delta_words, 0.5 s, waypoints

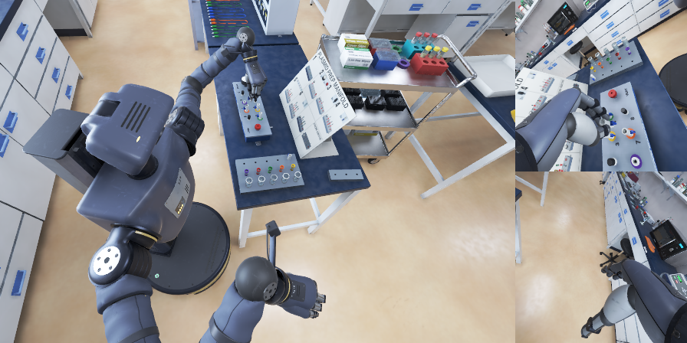R 144 628 38, 0 100 0, 98 0 -18, 96, tips 15 -12 123, 21 106 124, 4 106 125, -13 107 122, -28 104 102. L 42 710 808, 0 100 -1, -50 1 87, 3, tips 16 -35 124, 23 -55 126, 6 -52 126, -10 -43 56, -22 -42 51. Base. Camera 1663, 8 86 51, 100 -9 0

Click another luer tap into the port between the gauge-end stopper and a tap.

R right 0 tipaway 0 L left 29 down 36 away 58 tipaway 1 ccw 17 close 3t499489496i499507497m500506497r500500500l500500500 B500500500
